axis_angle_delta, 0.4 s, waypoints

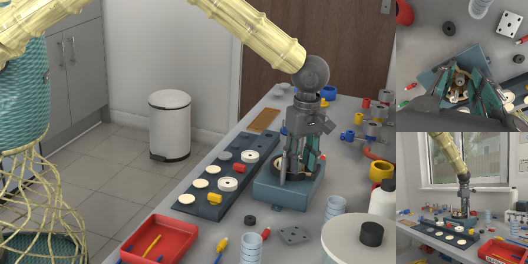R 916 -338 101, 0 0 -100, -93 -36 0, 36. Camera 680 -1482 747, -1 90 -45, 100 2 1

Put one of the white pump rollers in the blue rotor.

position: 0.0 -0.1 -0.6; rotation: 0.53 0.70 0.48 0.2; gripper: 2.9
